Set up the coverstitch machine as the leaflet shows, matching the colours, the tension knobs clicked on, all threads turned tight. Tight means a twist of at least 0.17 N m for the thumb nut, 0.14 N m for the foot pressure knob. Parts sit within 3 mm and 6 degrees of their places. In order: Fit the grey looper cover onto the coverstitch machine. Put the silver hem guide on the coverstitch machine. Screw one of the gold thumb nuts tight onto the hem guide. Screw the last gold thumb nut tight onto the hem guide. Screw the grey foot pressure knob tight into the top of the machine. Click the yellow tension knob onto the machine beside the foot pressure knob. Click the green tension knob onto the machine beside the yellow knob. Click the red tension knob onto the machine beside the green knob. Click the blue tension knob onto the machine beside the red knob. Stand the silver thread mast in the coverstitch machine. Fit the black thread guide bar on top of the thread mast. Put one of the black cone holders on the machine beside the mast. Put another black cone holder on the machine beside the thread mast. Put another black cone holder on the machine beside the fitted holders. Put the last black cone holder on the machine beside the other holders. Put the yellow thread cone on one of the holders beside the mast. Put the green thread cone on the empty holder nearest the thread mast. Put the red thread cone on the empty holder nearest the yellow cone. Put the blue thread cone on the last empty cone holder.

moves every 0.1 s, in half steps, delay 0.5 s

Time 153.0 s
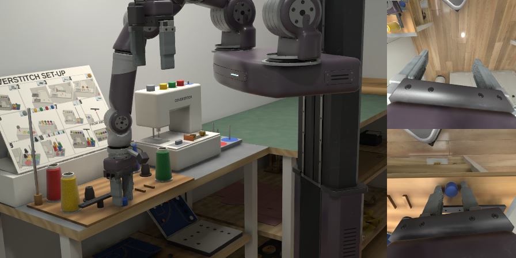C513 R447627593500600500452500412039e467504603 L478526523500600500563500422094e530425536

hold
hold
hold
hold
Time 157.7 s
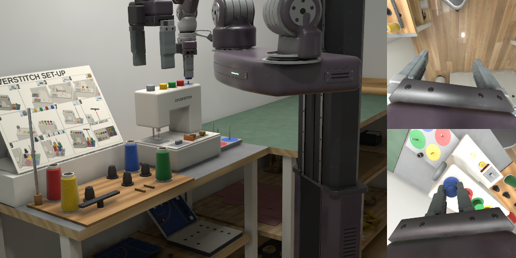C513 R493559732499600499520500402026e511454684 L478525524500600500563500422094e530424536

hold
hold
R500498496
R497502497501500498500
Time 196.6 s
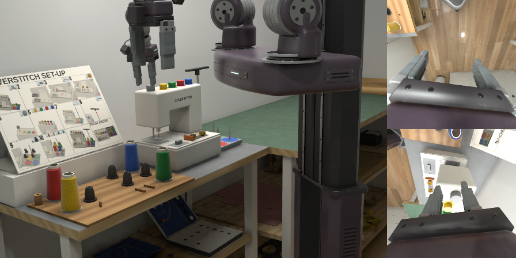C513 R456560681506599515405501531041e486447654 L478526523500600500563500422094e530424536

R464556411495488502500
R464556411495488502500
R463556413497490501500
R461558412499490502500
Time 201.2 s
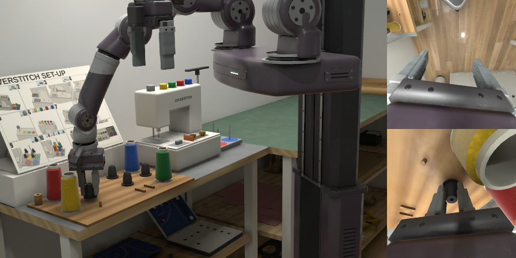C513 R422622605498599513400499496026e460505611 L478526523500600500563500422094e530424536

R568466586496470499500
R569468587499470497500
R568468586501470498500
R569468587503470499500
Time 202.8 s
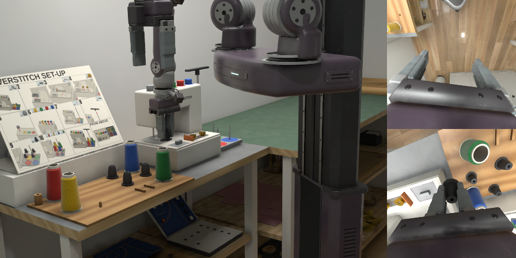C513 R478599670499600499433499425026e493474663 L478525523500600500563500422094e530424536

R573498588501470496500
R575498589501470496500
R574498591503470499500
R570498591503470499500
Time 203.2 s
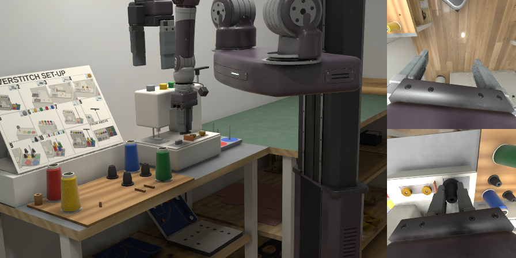C513 R493598688498600499451498413026e506474674 L478525523500600500563500422094e530424536

R560498596502470501500
R545498601502470505500
R521500607503470510500
R496502610503472514500
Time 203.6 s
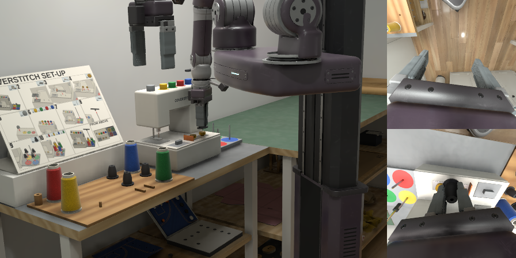C513 R508598707499600499472498404026e517477683 L478525523500600500563500422094e530424536

R474506606502472516500
R457512595501472513500
R443522575501476509500
R438530555502482505500
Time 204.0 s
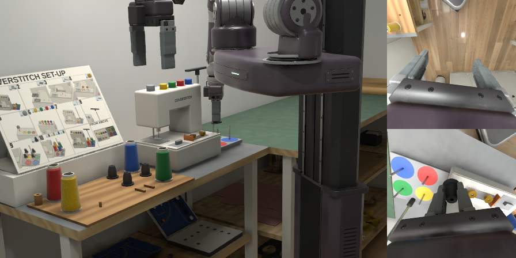C513 R519598727496600499493499400026e525483692 L478525524500600500563500422094e530424536

R449532532502488501500
R466528517502494501500
R483516506
R496506500
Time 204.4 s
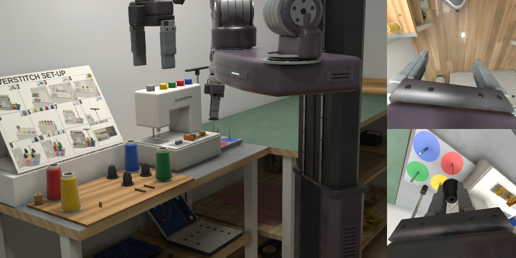C513 R513600748487599497514499401026e524496702 L478525524500600500563500422094e530424536

hold
hold
hold
hold
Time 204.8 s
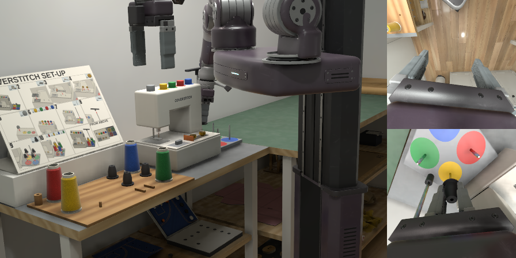C513 R504607755486599496521499402026e519506704 L478525524500600500563500422094e530424536

R499498497
hold
R499496497
hold
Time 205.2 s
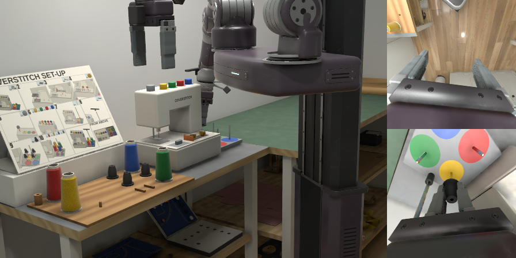C513 R503607755486599497521500402026e519506704 L478525524500600500563500422094e530424536

hold
hold
R501498496
R504500495
R504502495
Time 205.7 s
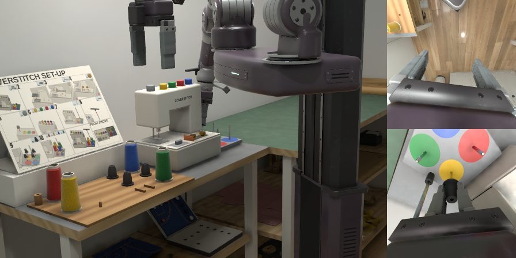C513 R503607755486599497521500402026e519506704 L478525524500600500563500422094e530424536

R504506495
R501508496503500499500
R501508498
R501504498
R501502498
hold
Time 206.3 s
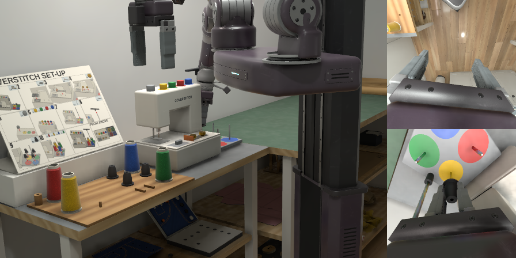C513 R503608754486599496521500402026e520506704 L478525524500600500563500422094e530424536

hold
R501508498
R501522498
R501536498
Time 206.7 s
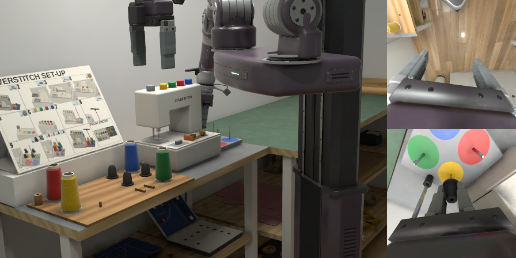C513 R504610754486599497521500402026e519507704 L478525524500600500563500422094e530424536

R501542498
R501542498
R501536498
R501528498
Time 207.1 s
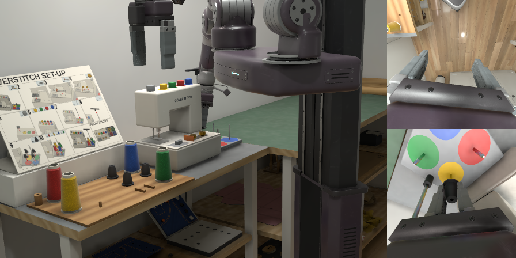C513 R504611754486599497521500402026e519510704 L478525523500600500563500422094e530424536

R501518498
R501508498
hold
hold
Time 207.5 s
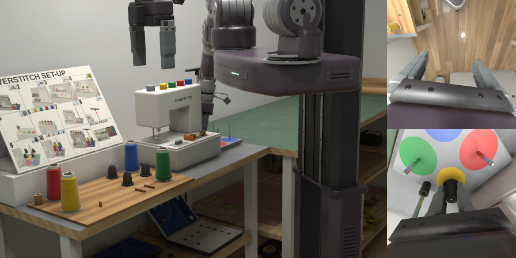C513 R504620754486599497521500402026e519519704 L478525524500600500563500422094e530424536

hold
hold
R501500498500500500512
hold
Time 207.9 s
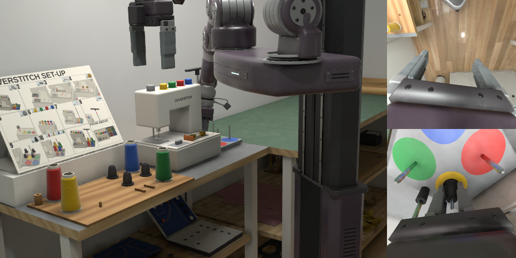C513 R504624754486599497521500402026e519521703 L478525523500600500563500422094e530424536

R501498498
hold
hold
hold
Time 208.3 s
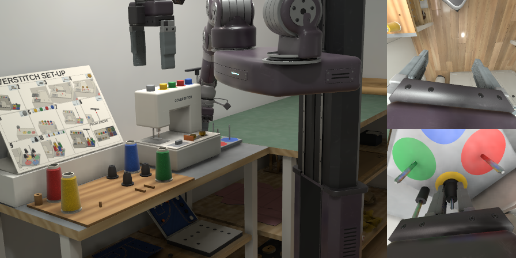C513 R504624754486599497521500402031e519522703 L478525524500600500563500422094e530424536

hold
R501470498
R501444498
R501432498
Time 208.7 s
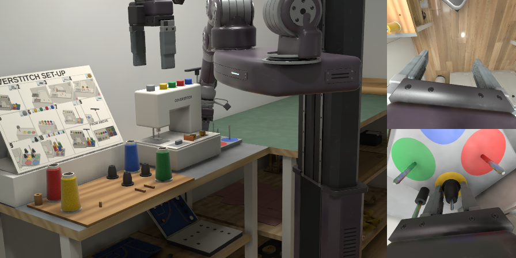C513 R504624754486599497521500402038e519521703 L478525524500600500563500422094e530424536

R503434497
R514446492
R527460485498502499503
R546470469498504499500
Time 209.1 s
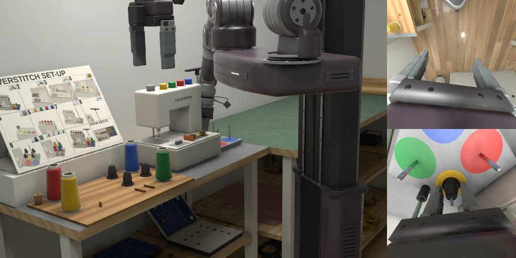C513 R504619754486599498521501402038e519515704 L478525524500600500563500422094e530424536

R560472450499506497500
R560476427500510494500
R549482407501512487500
R529488396500512483500
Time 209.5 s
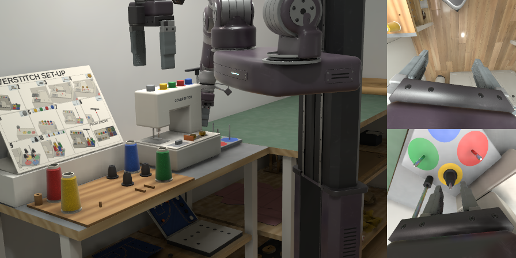C513 R506607753486599498520501402038e521504703 L478526523500600500563500422094e530424536

R512490391500514483500
R485492394500514489500
R463492396498514493500
R448492401497514497500
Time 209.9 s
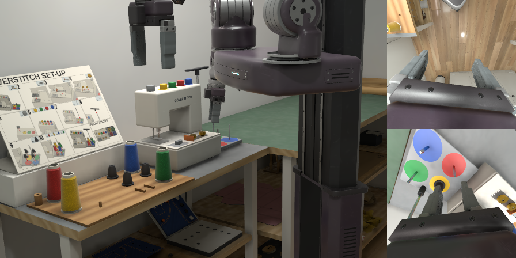C513 R518603739490600499514501401041e526490697 L478525524500600500563500422094e530424536

R440492406498514499500
R435494407500512500500
R433494408499512502500
R431496407497514501500
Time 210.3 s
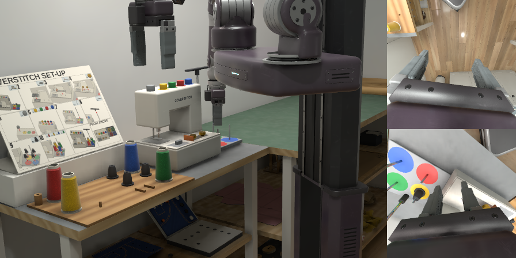C513 R516601717499600500503500400041e521481688 L478525524500600500563500422094e530424536

R432498410497514501500
R430500409497514501500e438494448
R428502414499514502500e441500443
R425506417499514502500e438506440
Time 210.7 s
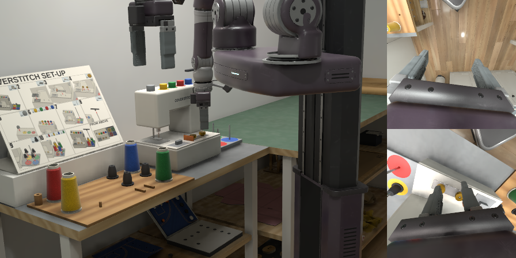C513 R503600698500600500494500400041e510476680 L478525524500600500563500422094e530424536

R421512422499514502500e438514438
R414520433503514508500e462526425 Le500500500
R409530441505514515500e485540421 Le499500502
R412540451504512519500
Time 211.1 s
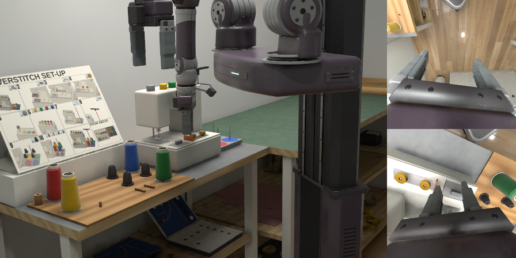C513 R488600679500600500483500401041e496474670 L478525523500600500563500422094e530424536

R420548458502510518500
R444546472499506513500
R467536485499502508500
R485520494
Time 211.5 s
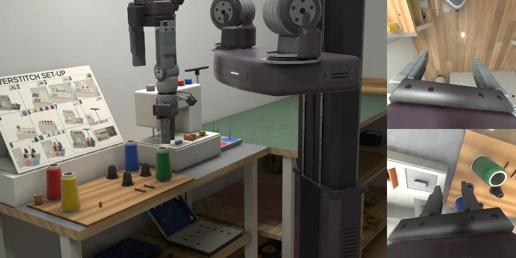C513 R471605665496600503473501404041e484479658 L477526523500600500563500422094e529424536

R495506496
hold
hold
R499506502
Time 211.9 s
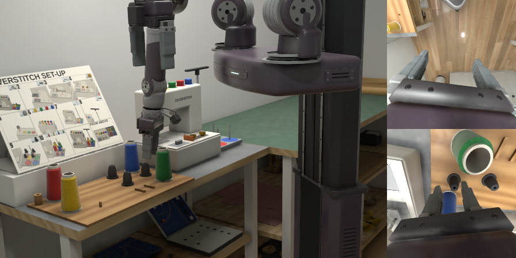C513 R459615658488599504469500405041e484491650 L478526523500600500563500422094e529424536

R497516501
R497526501
R497532501
R502532501
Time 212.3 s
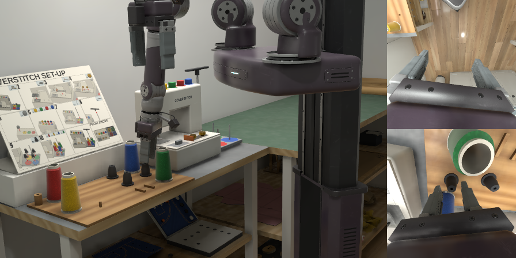C513 R458616658487599504469499405041e485492649 L478526523500600500563500422094e529424536

R503528499
R503520499
R503512499
hold
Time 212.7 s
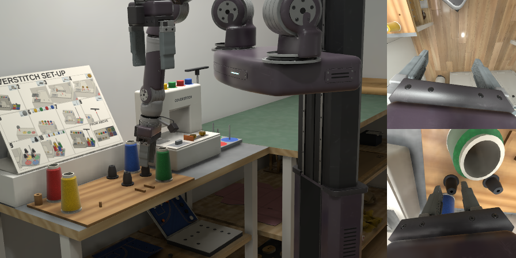C513 R457622658487599504469499405041e484498650 L478526523500600500563500422094e529424536

hold
hold
R502498501502502501460
hold
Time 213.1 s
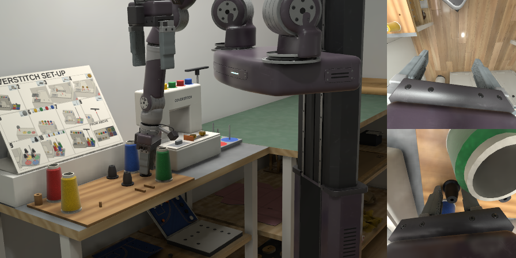C513 R457627658487599504469499405041e484503650 L478526523500600500563500422094e529424536

R503498499500500500500
R503498499
hold
hold
hold
